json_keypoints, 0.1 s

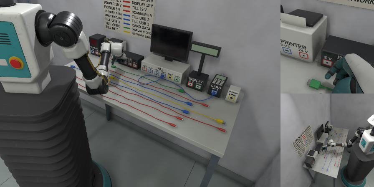R 565 -266 61, 26 43 -87, 85 -52 0, 20, tips 15 23 124, 15 71 126, 7 43 74, -10 40 66, -21 39 60. Base. Camera -674 -466 695, 81 1 -59, 3 -100 3
{"arm": {"points": [534.3, -317.6, 165.2, 548.1, -256.1, 61.1, 582.0, -276.8, 61.0], "thumb": [15.0, 22.6, 124.1], "index": [15.1, 71.2, 125.6], "middle": [6.6, 43.4, 74.3], "ring": [-9.6, 40.0, 65.8], "little": [-21.0, 39.2, 59.5]}, "base": [0.0, 0.0, 0.000]}

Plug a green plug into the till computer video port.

{"arm": {"points": [543.9, -313.6, 153.6, 557.7, -252.2, 49.6, 591.4, -272.7, 49.4], "thumb": [15.2, 22.5, 124.1], "index": [15.0, 71.3, 125.6], "middle": [6.5, 43.4, 74.4], "ring": [-9.7, 39.9, 65.7], "little": [-21.5, 39.3, 58.9]}}
